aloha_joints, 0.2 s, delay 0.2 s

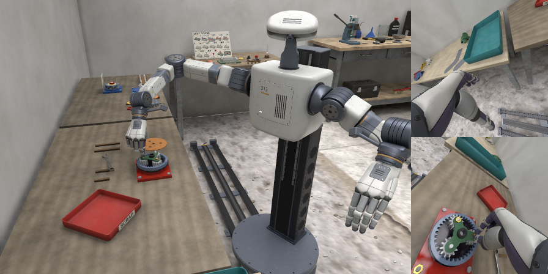R joints 111 73 -123 101 -71 41 154, 535 -349 88, 0 0 -100, 74 68 0, 0, tips 15 40 124, 17 53 125, 6 43 72, -10 40 64, -21 39 58. L joints -16 65 46 122 72 -90 12, 408 473 188, 0 0 -100, -100 0 0, 96, tips 15 12 123, 21 -106 124, 4 -106 125, -13 -107 122, -28 -104 102. Torso joints 610. Base. Camera 1121 652 705, -62 -65 -44, -72 69 -1
[-0.283, 1.129, 0.801, 2.127, 1.260, -1.562, 0.218, 1.00, 0.015, 0.012, 0.123, 0.021, -0.106, 0.124, 0.004, -0.106, 0.125, -0.013, -0.107, 0.122, -0.028, -0.104, 0.102, 1.932, 1.282, -2.153, 1.763, -1.244, 0.715, 2.691, 0.00, 0.015, 0.040, 0.124, 0.017, 0.053, 0.125, 0.006, 0.043, 0.072, -0.010, 0.040, 0.064, -0.021, 0.039, 0.058, 0.610, 0.000, 0.000, 0.000]

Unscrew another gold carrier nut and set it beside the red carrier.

[-0.282, 1.133, 0.797, 2.126, 1.260, -1.561, 0.221, 1.00, 0.015, 0.012, 0.123, 0.021, -0.106, 0.124, 0.004, -0.106, 0.125, -0.013, -0.107, 0.122, -0.028, -0.104, 0.102, 1.747, 1.129, -1.980, 1.451, -0.822, 1.120, 1.793, 0.00, 0.015, 0.037, 0.125, 0.016, 0.058, 0.127, 0.006, 0.043, 0.074, -0.010, 0.040, 0.066, -0.021, 0.040, 0.059, 0.610, 0.000, 0.000, 0.000]
